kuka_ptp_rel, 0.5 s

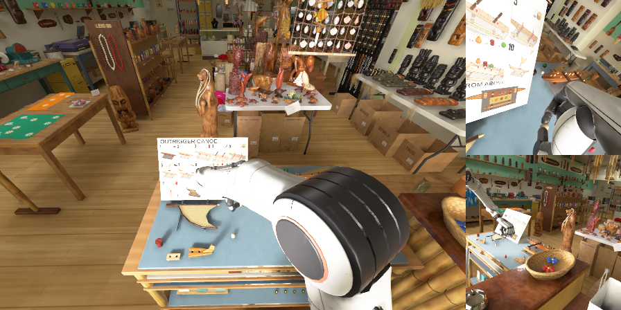R joints -53 22 109 -66 66 97, 492 350 85, 2 -2 -100, 85 -52 3, 0, tips 24 51 154, 26 81 156, 9 64 89, -14 61 79, -31 60 72. Torso joints 519. Base. Camera 20 191 757, 72 30 -62, 38 -92 0

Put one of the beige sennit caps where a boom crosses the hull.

PTP_REL {A1 13.13, A2 0.74, A3 -3.46, A4 -0.50, A5 -5.90, A6 -7.11}
GRIP(0.6)
